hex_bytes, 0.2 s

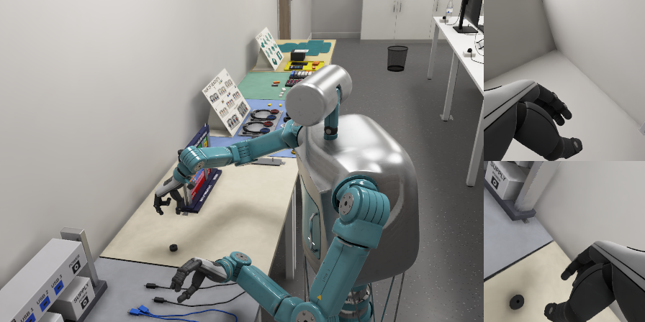R -306 848 1252, 0 100 0, -100 0 4, 27, tips 15 17 124, 15 76 125, 7 44 74. L -206 785 801, -60 18 -78, 11 98 13, 32, tips 14 -23 125, 21 -70 125, 4 -70 125. Base. Camera 1005, -3 47 88, 100 6 0

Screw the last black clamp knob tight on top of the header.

88C805A2A80D7F9806B63800800800800800800800800800800800800800800800AA9800800800800800800800800800800800800
